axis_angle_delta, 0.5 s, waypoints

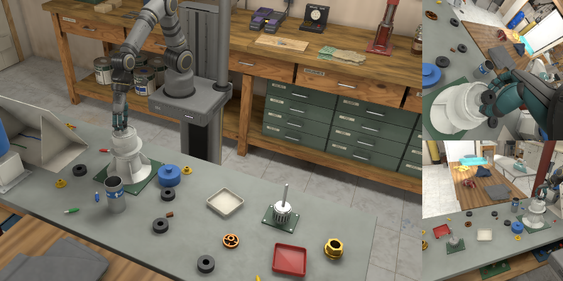R 502 24 230, -9 -3 -100, 97 22 -10, 38, tips 12 14 104, 20 65 105, 5 65 105. Base. Camera 1407 796 1014, -73 -34 -60, -44 90 2

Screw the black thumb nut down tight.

position: 0.1 0.0 0.1; rotation: 0.01 0.00 1.00 70.0; gripper: 3.8; thumb: 0.0 0.0 0.0; index: 0.0 0.0 0.0; middle: 0.0 0.0 0.0
